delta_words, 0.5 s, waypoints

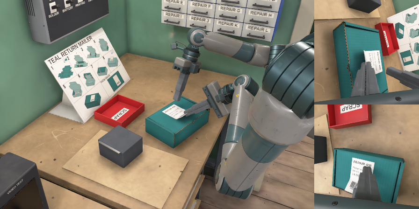R 93 679 1058, -27 93 -26, 64 38 67, 0. L 134 700 983, -70 65 30, -49 -74 46, 0. Base. Camera 794, 1 56 83, 100 -2 0

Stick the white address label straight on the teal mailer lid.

R left 17 down 38 near 20 tipaway 1 L right 1 up 1 tipaway 0 B500500500
